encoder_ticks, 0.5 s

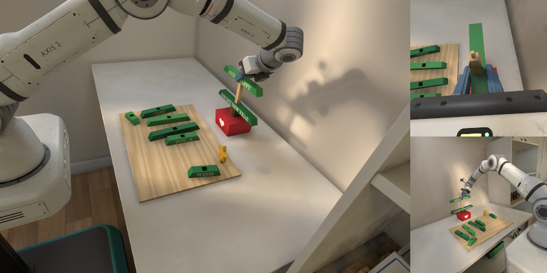R joints 8 51 61 45 80 69, 743 59 212, 0 71 -71, 100 -1 -1, 26. Torso joints 481. Base. Camera 276 -553 529, 39 69 -61, 90 -43 9
2142,2625,2747,2565,2959,2835,26,481,0,0,2048

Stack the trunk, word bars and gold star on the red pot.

2142,2677,2782,2578,2898,2772,1,481,0,0,2048
